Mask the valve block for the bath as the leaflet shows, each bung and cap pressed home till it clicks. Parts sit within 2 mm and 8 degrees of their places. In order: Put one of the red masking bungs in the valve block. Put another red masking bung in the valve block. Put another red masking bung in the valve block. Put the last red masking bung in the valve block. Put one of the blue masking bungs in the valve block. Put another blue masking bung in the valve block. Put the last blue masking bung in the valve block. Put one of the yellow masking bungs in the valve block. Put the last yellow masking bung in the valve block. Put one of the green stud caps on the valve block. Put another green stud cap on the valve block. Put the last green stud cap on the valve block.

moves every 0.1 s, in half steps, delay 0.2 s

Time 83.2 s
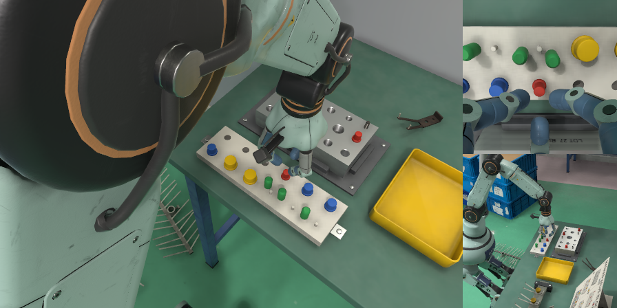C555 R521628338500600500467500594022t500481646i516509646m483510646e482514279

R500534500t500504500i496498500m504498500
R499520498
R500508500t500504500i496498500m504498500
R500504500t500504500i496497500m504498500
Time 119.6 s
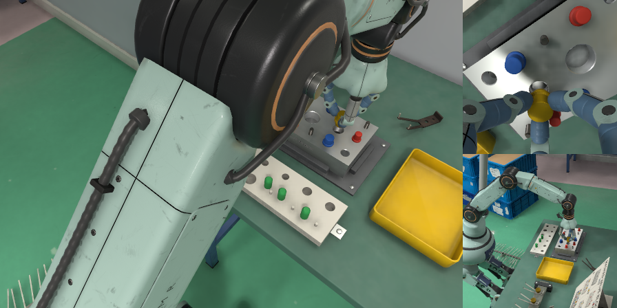C555 R550623360499600500523500597017t500484646i515509646m485509646e498532297

R500520497t500513494i484490491m517490490
R502520499t500513493m518490489
R500518500
R498518501
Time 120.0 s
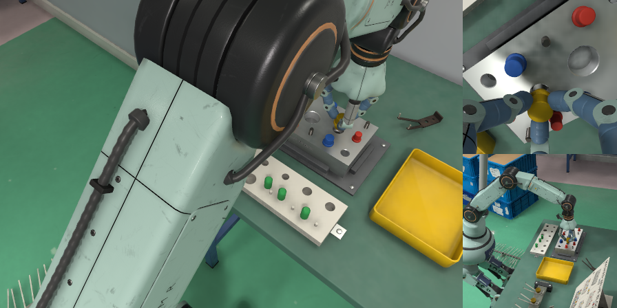C555 R550625360500600500523500597017t500484646i515509645m485508646e498533297

R500518500
R500526500
R500532500
R500530500
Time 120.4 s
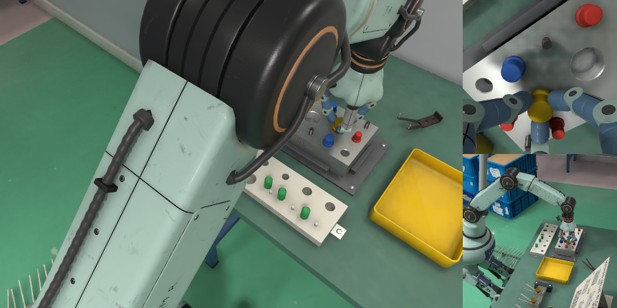C555 R550628360500600500523500597017t500484645i515508645m486508645e499534297

hold
R500508500
R500498500
R500498500
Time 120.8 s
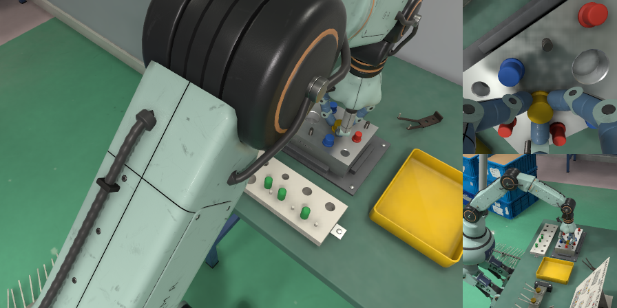C555 R550630360500600501523499597017t500484645i515508645m486508645e499534298

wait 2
R500502500t500507497i491495496m509495496
R500504500t500499500i499500500m501500500
R500498500t500498500i502501500m498501500
R500492500t500498500i502501500m498501500
